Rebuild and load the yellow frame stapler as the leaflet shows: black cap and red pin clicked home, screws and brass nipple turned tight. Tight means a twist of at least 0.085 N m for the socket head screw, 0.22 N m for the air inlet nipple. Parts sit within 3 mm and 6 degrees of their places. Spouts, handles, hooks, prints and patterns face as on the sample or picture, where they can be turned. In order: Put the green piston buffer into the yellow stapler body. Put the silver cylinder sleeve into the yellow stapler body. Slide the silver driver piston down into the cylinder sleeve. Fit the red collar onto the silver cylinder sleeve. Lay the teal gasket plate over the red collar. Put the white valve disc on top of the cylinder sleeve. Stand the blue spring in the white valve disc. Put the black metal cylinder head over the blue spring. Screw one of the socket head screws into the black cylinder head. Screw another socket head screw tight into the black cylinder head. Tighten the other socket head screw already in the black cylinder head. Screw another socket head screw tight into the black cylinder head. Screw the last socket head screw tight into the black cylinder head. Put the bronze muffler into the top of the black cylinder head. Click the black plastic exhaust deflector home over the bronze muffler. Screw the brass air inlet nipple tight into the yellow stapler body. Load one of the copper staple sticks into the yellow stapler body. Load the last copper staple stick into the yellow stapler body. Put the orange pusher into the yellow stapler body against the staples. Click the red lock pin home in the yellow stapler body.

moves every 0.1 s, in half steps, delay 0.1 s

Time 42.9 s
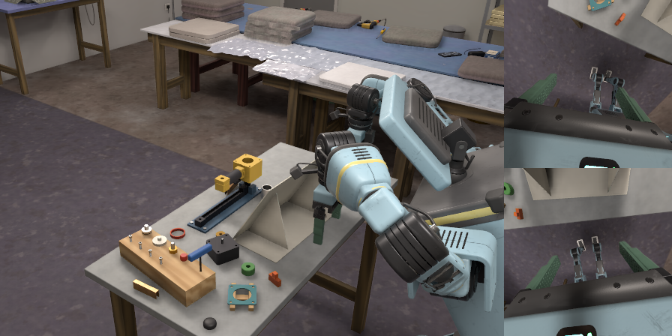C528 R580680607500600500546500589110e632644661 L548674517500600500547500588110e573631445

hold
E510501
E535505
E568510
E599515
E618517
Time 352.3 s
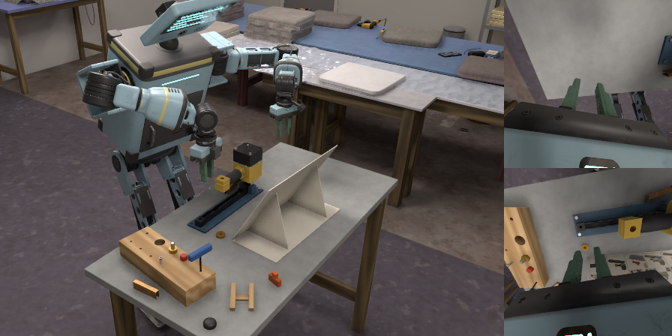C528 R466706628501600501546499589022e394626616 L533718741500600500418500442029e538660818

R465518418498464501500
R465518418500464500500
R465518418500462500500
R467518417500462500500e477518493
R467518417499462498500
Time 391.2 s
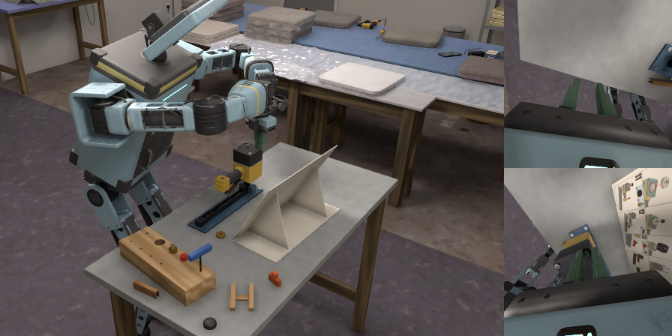C528 R509705685501600501562500421014e471645617 L515718745500600500450500414029e487660817

R503500497500608500500
R503500497500608500500e498484500
R503500495500608498500
R505500495500608498500
R505500495500608500500
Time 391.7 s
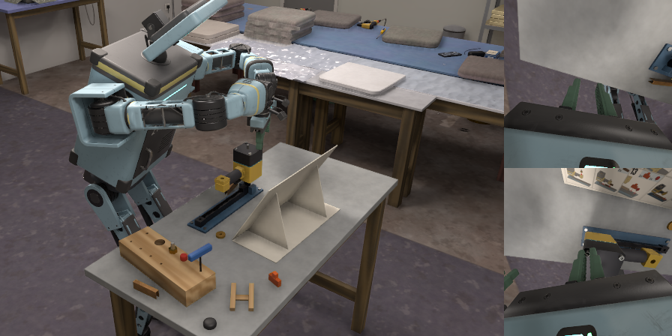C528 R509705686500600501468501405008e471642618 L515718745500600500450500414029e487660817

R505500495500610500500
R503500493500608498500
R503500493500608498500
R503500493500608500500e497478503
R503500493500608500500
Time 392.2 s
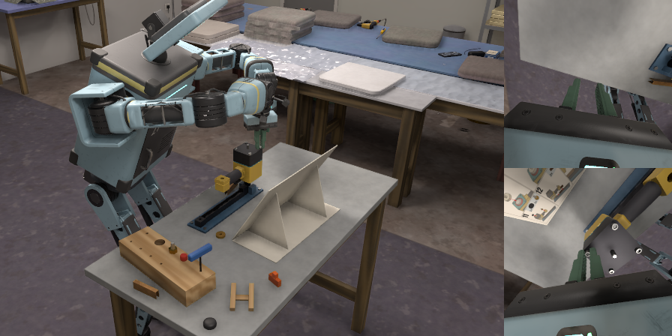C528 R509705686501600501403501477008e471640618 L515718745500600500450500414029e487660817

R501500494500608500500
R501500494498608500500
R501500494498608500500
R501498494500608500500
R499498494500608500500
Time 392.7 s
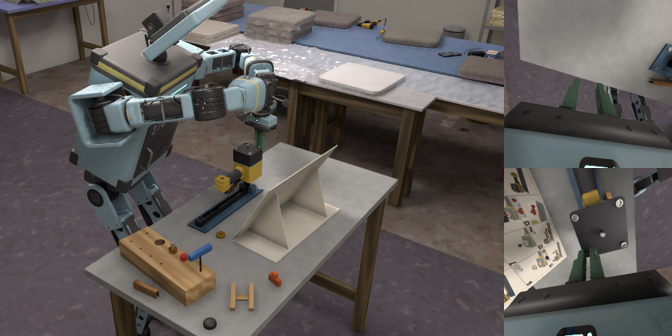C528 R509705686501600501428500570008e470636620 L515718745500600500450500414029e487660817

R499498494500608502500
R499498496500610502500
R499498496500608500500e494472512
R499498496500608500500
R499498496500608500500
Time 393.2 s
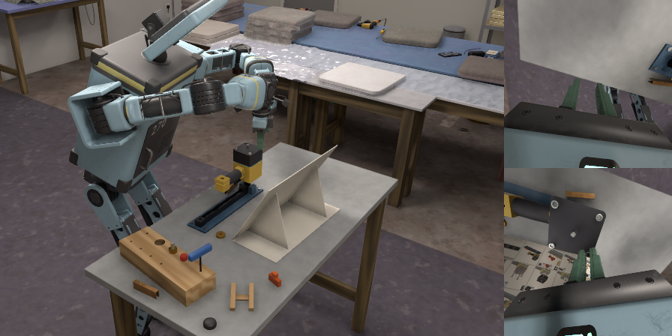C528 R509705686501600501520499598008e469631621 L515718745500600500450500414029e487660817

R500498498500608502500
R500498498500608502500
R502498498500608500500
R500498498500608500500
R500498500500602500500
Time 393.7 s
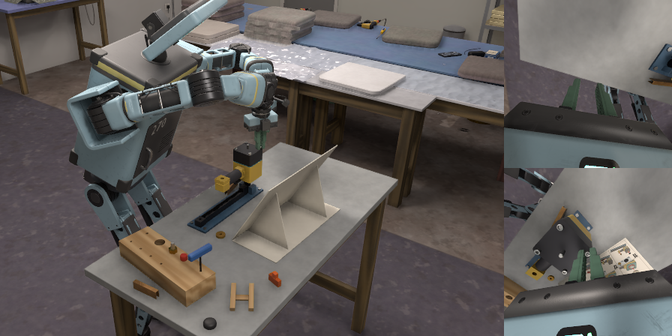C528 R509705685500600501594499535009e468626624 L515718745500600500450500414029e487660817

R500498500500564500500
R502498502502524500500
hold
hold
hold
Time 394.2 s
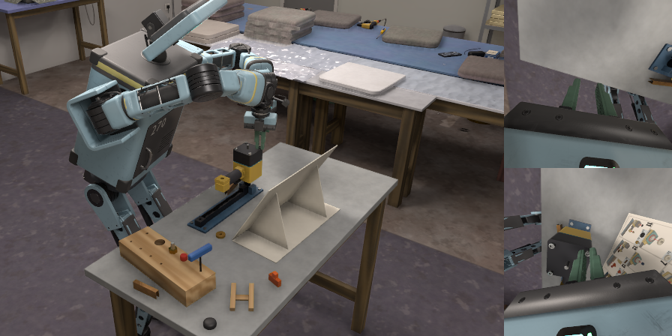C528 R509705685500600501599500487008e467623626 L515718745500600500450500414029e487660817

R502498500500456498510
R502498500500414498506
R500500500498398500500
R500500500498396500500
R500500500500398500500
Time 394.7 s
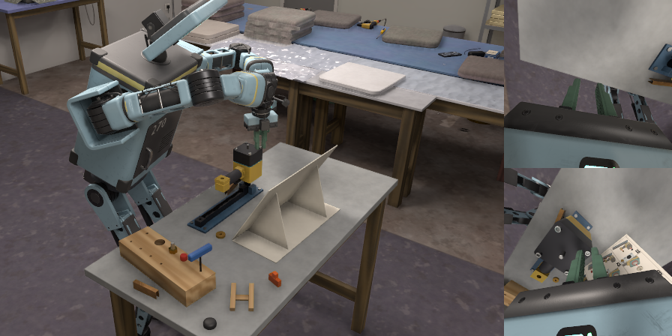C528 R509705685500600500589499546014e468626624 L515718745500600500450500414029e487660817

R500500500500398500500
R500502500500398500500e503512493
R500502500500398498500
R500500500498398498500
R500498500498398500500
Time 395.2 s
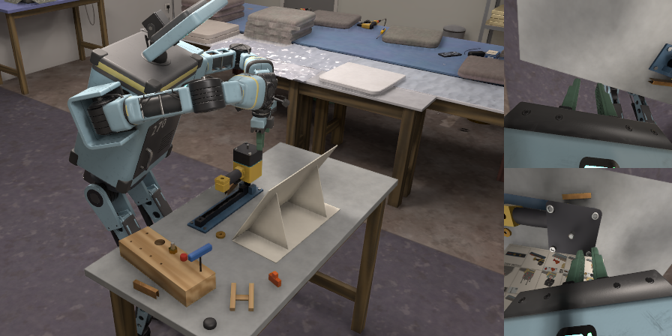C528 R509705685501600501513499599014e469631621 L515718745500600500450500414029e487660817

R500500500500396500500
R500502500500404500500
R500502500500440500500
R500500500
hold
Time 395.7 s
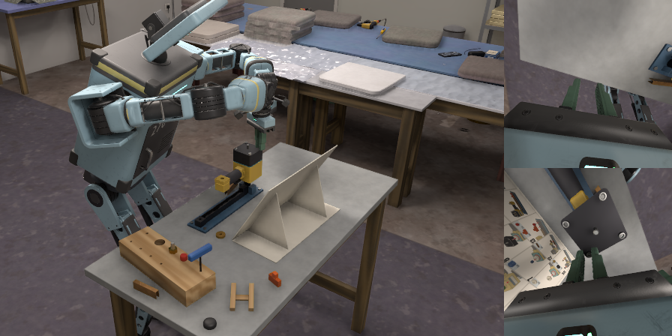C528 R509705685501600501442500582014e470635620 L515718745500600500450500414029e487660817

hold
R500500500500546500485
R500500500500590500500
R503500497500608500500
R503500497500610500500e496478511
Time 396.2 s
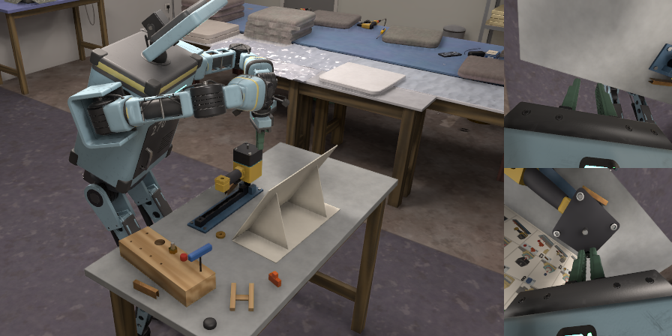C528 R509705686500600501481499598008e470634620 L515718745500600500450500414029e487660817

R503500497500610500500
R501500496500602500500
R501500496500566500500
R500500498498526500500
hold
